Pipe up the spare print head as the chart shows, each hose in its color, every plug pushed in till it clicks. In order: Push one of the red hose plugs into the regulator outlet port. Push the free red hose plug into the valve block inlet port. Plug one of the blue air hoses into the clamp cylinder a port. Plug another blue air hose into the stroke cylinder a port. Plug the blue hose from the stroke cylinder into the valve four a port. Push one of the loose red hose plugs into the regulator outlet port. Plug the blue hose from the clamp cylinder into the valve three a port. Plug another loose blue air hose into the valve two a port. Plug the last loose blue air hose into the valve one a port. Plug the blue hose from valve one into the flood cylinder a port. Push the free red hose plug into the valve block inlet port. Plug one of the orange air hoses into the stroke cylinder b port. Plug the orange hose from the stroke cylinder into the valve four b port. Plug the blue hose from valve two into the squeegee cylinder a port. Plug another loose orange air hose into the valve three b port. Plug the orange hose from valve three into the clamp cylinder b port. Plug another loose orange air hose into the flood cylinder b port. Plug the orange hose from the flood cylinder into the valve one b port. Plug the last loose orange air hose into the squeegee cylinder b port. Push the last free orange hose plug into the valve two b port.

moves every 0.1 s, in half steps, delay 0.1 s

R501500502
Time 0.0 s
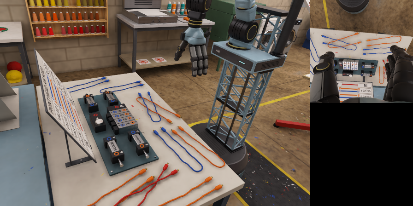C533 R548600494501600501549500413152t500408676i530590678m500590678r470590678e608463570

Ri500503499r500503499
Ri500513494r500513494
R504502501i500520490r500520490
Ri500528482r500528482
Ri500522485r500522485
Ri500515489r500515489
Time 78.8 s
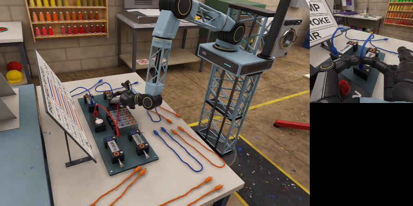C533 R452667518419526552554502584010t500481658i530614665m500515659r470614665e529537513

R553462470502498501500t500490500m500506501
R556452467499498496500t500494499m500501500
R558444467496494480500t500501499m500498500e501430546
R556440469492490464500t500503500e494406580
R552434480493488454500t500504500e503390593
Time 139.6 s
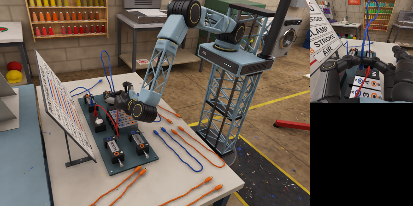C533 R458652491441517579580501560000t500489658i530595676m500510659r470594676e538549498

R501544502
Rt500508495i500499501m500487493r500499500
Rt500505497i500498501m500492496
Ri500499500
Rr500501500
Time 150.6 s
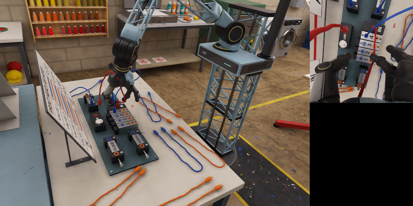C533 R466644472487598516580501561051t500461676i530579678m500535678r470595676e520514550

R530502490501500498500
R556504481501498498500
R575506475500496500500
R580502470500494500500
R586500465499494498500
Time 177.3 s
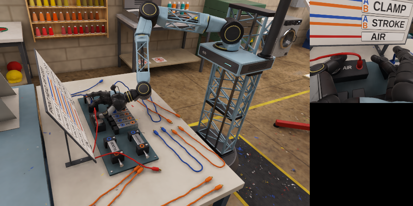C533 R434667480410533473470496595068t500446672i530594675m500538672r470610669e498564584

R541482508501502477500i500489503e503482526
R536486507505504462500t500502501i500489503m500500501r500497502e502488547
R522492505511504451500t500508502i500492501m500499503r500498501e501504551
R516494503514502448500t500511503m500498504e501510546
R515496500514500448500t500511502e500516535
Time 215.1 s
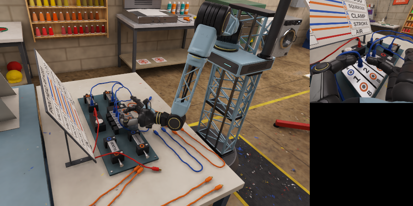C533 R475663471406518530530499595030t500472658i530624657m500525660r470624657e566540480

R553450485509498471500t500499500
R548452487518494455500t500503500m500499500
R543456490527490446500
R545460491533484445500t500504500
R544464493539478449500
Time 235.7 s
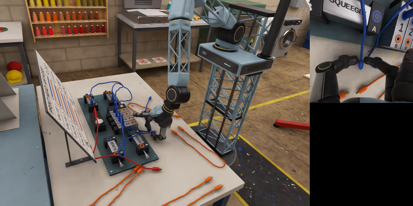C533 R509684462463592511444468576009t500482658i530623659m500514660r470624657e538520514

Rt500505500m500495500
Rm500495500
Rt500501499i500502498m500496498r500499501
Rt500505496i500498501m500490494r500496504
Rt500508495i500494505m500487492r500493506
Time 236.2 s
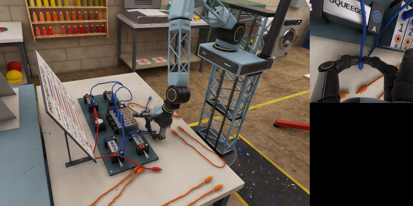C533 R509684462463592511444468576003t500485659i530622660m500511661r470624657e538520514

Ri500492506r500492506
R502492501i500493505m500488493r500492506
R502474501i500495504r500492506
R504462501t500508495i500497502m500486492r500492505
R503458503r500492505
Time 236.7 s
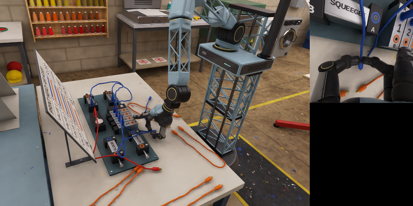C533 R509681461463592511444468576000t500486658i530608670m500509660r470613666e539517516

R501468504i500499500r500492505
R499482502i500497502r500492505
Ri500495503r500492505
Ri500495503r500491504
Ri500497501r500493504
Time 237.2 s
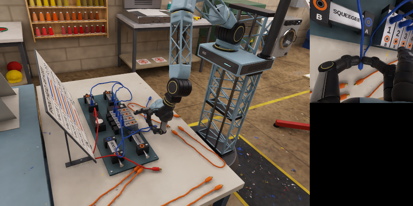C533 R509676462463592511444468576000t500486658i530605672m500509660r470601673e539513518

R502496501i500498501r500495502
R498472499499502502500i500497501
R493442496498504501500i500496502
R485412493494510506500t500509495m500485491
R478398491490514512500i500496502
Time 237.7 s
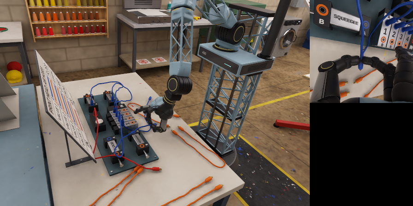C533 R508668461463592511445469578000t500486658i530600674m500509660r470595676e542507522

R473394486485516521500
R469396484481516528500t500511494m500483489
R456406478476516539500t500511493i500498501m500481488
R442420470471516546500
R431446464470512549500t500511493
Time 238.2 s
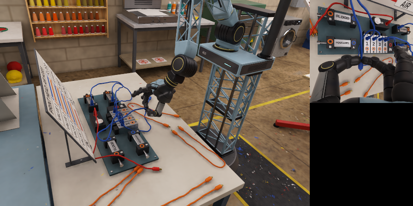C533 R498642457443582503464472589000t500487657i530596676m500509660r470595676e555492524

R426468461468510551500
R422484462467506553500
R420494459465502554500
R417502456465498554500
R414512453465496554500
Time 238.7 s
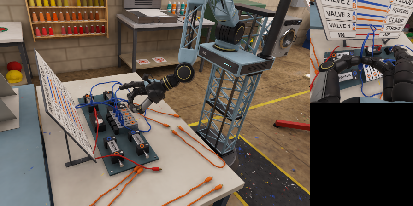C533 R478635446414551489480486597000t500487657i530596676m500508660r470595676e555502512

R418526454466496548500
R431552464474494538500
R453572475484494526500
R476584489
R493584496498498508500
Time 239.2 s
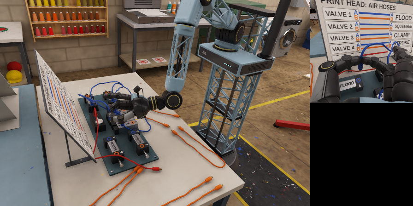C533 R460644437404519480479500598000t500487657i530596676m500508660r470595676e546529500

R501578502t500511494i500499500m500482489
R503564503t500510494m500483489r500499501
R504536501t500511494m500482489
hold
hold
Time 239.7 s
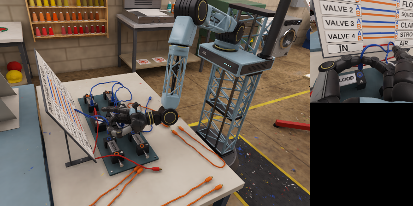C533 R460659436404517479479499598000t500487657i530595676m500508660r470594677e544540496

hold
R501512502
R501518504
R501524504
R501522502
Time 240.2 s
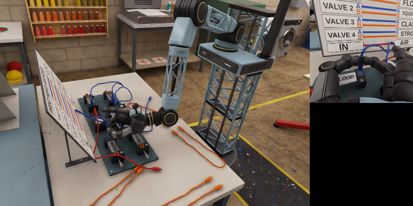C533 R460661437404517479479499598000t500487657i530595676m500508660r470594677e543542496

R501520502
R500516500
R499516502
R501516502
R503516503
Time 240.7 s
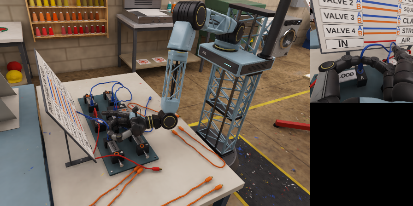C533 R460664436404517479479499598000t500487657i530595676m500508660r470594677e543545495

R503516503
R501516502
R501516502
R501514502
hold
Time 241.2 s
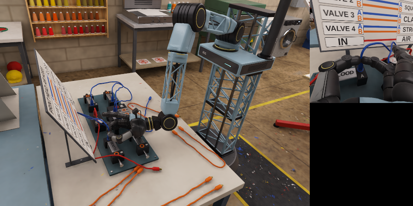C533 R460666436404517479479499598000t500487657i530595676m500508660r470595676e543546494

hold
R501514502t500517489i500501499m500474481r500502499
R501518502t500520486m500469475r500501499
R501522502
R501524504t500520486m500469475r500499500
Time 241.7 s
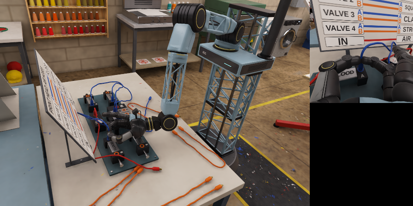C533 R460666436404517479479499598000t500488657i530595676m500508659r470596676e543547494

R501528504i500499501
R501530504
Rm500469475r500499501
R501524502
R499524502
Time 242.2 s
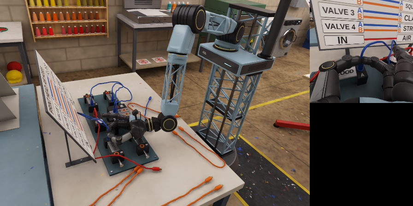C533 R460667436404517480479498598000t500488657i530595676m500508659r470596676e542548494

hold
hold
R499514502t500517488i500503498m500472479r500502499
R501506502498500499500t500505495i500514492m500488490r500506497
R501504502t500492500i500517491m500508499r500517490
R503500503t500486502i500523486m500516501r500527483
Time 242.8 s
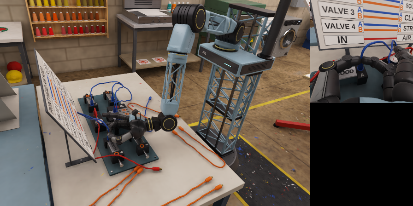C533 R460667436404519480479497598000t500487657i530605671m500510659r470596676e543547494

R513478506t500485503i500519487m500517501r500529480
R523452513t500489501i500513490m500513501r500530479
R541440517498506499500t500496500m500504500r500521481
R555444517501514496500r500517483
R564450515507530485500m500498500e499460518
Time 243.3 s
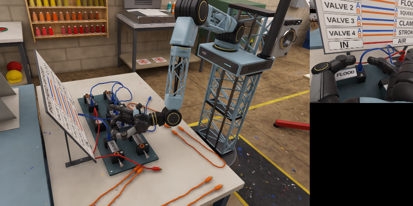C533 R466658438403519482482499598029t500473658i530624657m500525660r470622660e546537496

R571450520512546474500r500514486e474468538
R576448517516554461500r500514485e473468540
R584446500515552450500e492466527
R581440481511550445500r500502498e498470520
R574442462507544437500r500494506e490486520
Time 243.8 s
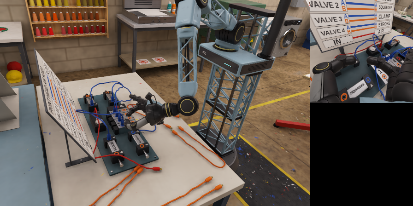C533 R484645439414548519516490598027t500474658i530625657m500524660r470633648e543525504

R565440445500540431500r500493508
R558448428495534427500r500493507
R550460417490528430500
R543480415486522431500
R538520417479520431500
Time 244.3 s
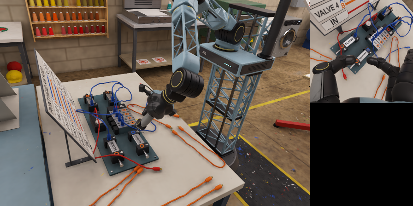C533 R499634422461586534534479592027t500474658i530625657m500524660r470625656e539530506

R533562424475518432500
R526600443474516436500
R519620460470512441500
R514632473470510449500
R509636476472510460500
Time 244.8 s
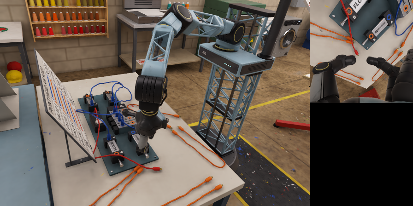C533 R506657407514598515535481592027t500474658i530625657m500524660r470625657e528559506

R510620482479506473500
R507596490488504486500
R505554497492502493500
R504522501
hold
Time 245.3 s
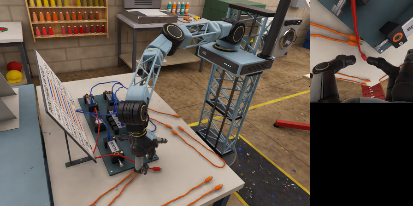C533 R507677404527596505536485592027t500474658i530625657m500524660r470625657e525575507

hold
R502500501
hold
hold
R518520503512480508500t500503500m500497500
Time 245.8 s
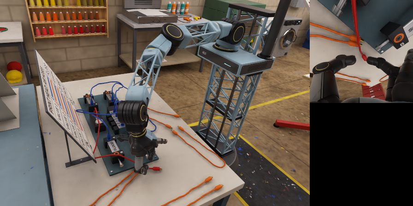C533 R507677404527596504536486592027t500474658i530625657m500524660r470625657e525575507

R530540505521462515500t500505500m500495500
R537548501519468514500m500495500
R519538508508486507500t500505498i500499501m500492497r500497502
R503522511t500499500i500500499m500499500r500499500
Rt500500499m500498499
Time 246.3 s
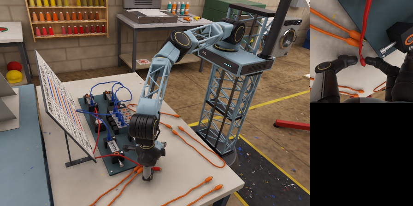C533 R511686406519596519520478595014t500479657i530626656m500517659r470622658e533581498

Rt500505497i500496504m500491496r500497503
Rt500501500i500497503m500501501r500501499
Ri500497502r500502499
Rt500500502i500500499m500503503
Rt500504501m500501501
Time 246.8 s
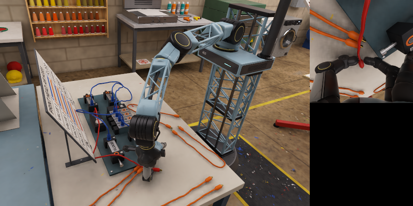C533 R511686405518596519520477595014t500480657i530623658m500517660r470625656e533581498

Rt500505500
R503500503t500506500i500501500m500501500
Rt500505500
hold
Rt500504500
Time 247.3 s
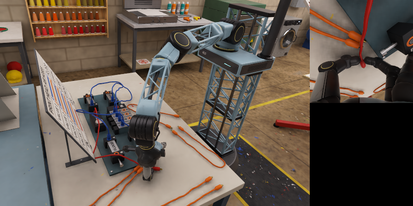C533 R511686405518597519520478595008t500486658i530627655m500518660r470625657e533581498

hold
Rt500504500
Rt500504500
Rt500504500
Rt500500499m500498499
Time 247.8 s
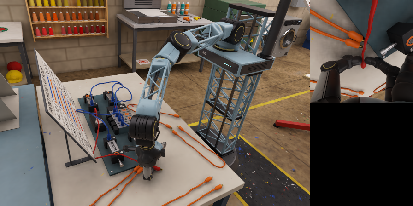C533 R511686405518597519520478595005t500490658i530626655m500518660r470625657e533581498

Rt500504496i500496504m500490495r500497503
Rt500508493i500492507m500483491r500493506
R503496503t500510493i500491508m500481490r500491507
R503480503r500492506
R501464502i500492506r500492506
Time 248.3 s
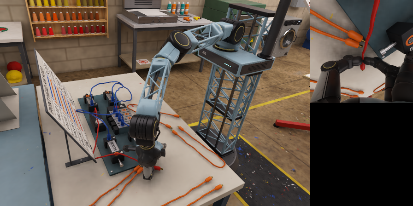C533 R512685405518597519520478595000t500491657i530621660m500514658r470616664e533580498

R501454502t500510494i500491507m500484491r500492505
R503462503t500508495i500492506m500487493r500492505
R501478502t500505498i500492505m500492497r500492505
R501492502t500504498i500492505m500493497r500492505
Ri500493504r500492505
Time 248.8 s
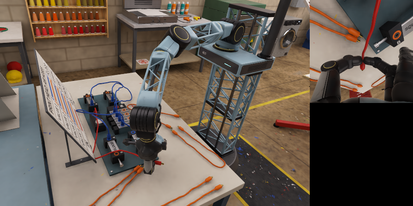C533 R511677405518597519520478596000t500491657i530608670m500515659r470605671e531575500

Ri500492504r500492504
Ri500493504r500494503
R497484491i500494503r500496502
R491460474i500494503r500496502
R484432455496496507500i500496502r500497501
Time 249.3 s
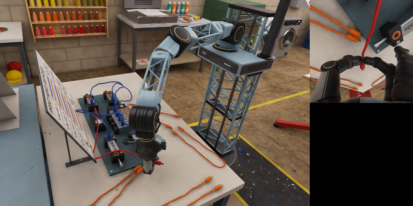C533 R510674403518597519520478596001t500491657i530598675m500515659r470596676e534575497

R477416445492492514500t500505497i500497501m500492496
R460406446487488521500i500498501m500491496
R446408452484486526500
R433410459482482532500t500507496m500489494
R424414467480480538500t500508495m500487493
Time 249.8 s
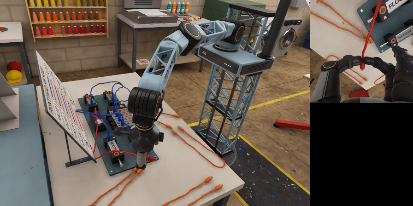C533 R498652389500600509512491599000t500491657i530595676m500515660r470594676e541565492

R420416474479478542500t500509495m500485492
R417414483478476546500t500510494m500483491
R418412496477476549500t500511493m500482490
R420412507478476552500e476406559
R423412520480476552500
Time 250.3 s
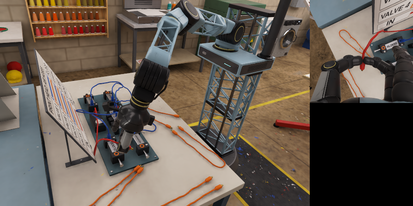C533 R476631385462592488492509599000t500492657i530595677m500514659r470594676e535542503

R424412529481476555500
R427412540483476555500
R427414547486478554500
R431420554488480553500
R434428559489484551500t500509494i500499500m500484491e520438531
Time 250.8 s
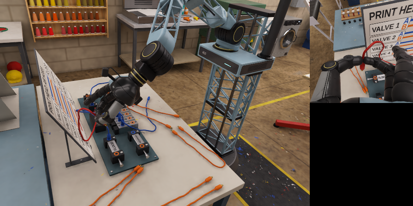C533 R457609394430563468467512594000t500492657i530595677m500514659r470594676e536517519

R439434569490486547500t500511493m500482490e535438515
R444438575493488544500e543444505
R446444582495492538500e528460511
R443448589496494534500t500510494m500484491e497478530
R441448597495496530500t500509495m500486492e477486549
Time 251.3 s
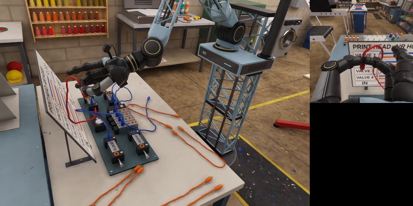C533 R442593412416533457455503589000t500492657i530594677m500514659r470594676e544500526

R443450604495496522500t500510494m500484491e472486558
R451456606497498511500t500509494m500485491e477482562
R459468613t500508495m500486493r500499500e480480565
R470484618t500505497i500499500m500492496
R481500624i500499500m500491496
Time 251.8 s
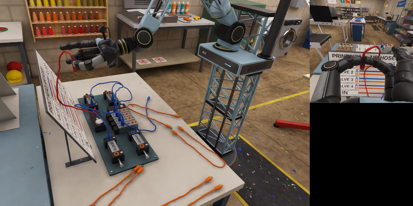C533 R430583439414524455454500589000t500492658i530594677m500514660r470593676e542491545

R491512625i500501500
R498518625t500506496m500489494r500501500
R504522623t500507495m500488493
R516530620t500509495m500486492
R530538614t500510494m500484491
